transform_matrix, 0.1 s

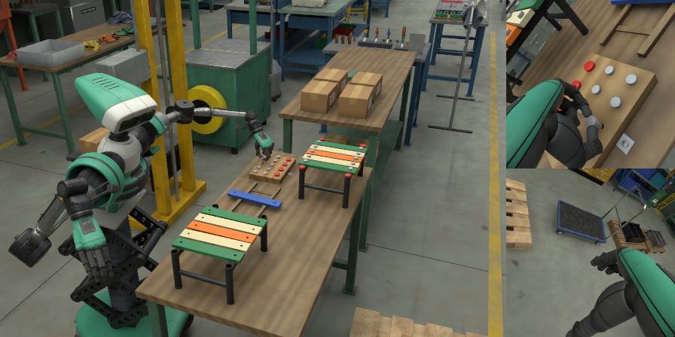R 286 -576 305, 0 1 -100, 70 -71 0, 96, tips 15 -12 123, 21 106 124, 4 106 125, -13 107 122, -28 104 102. L 493 583 51, 0 0 -100, -81 58 0, 5, tips 18 -32 106, 19 -60 108, 6 -44 66, -10 -40 59, -21 -40 53. Base. Camera 948 -1514 1179, -21 85 -48, 97 23 -2
right matrix: 0.715 0.699 0.002 0.286 0.699 -0.715 0.007 -0.576 0.007 -0.003 -1.000 0.305; gripper: 0.096; thumb: 0.015 -0.012 0.123; index: 0.021 0.106 0.124; middle: 0.004 0.106 0.125; ring: -0.013 0.107 0.122; little: -0.028 0.104 0.102
left matrix: -0.581 -0.814 0.002 0.493 -0.814 0.581 0.003 0.583 -0.003 0.000 -1.000 0.051; gripper: 0.005; thumb: 0.018 -0.032 0.106; index: 0.019 -0.060 0.108; middle: 0.006 -0.044 0.066; ring: -0.010 -0.040 0.059; little: -0.021 -0.040 0.053
base: 0.000 0.000 0.000

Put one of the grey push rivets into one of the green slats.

left matrix: -0.580 -0.814 0.001 0.493 -0.814 0.580 0.002 0.579 -0.002 0.000 -1.000 0.079; gripper: 0.000; thumb: 0.019 -0.038 0.104; index: 0.020 -0.054 0.105; middle: 0.006 -0.044 0.064; ring: -0.010 -0.041 0.057; little: -0.021 -0.041 0.052
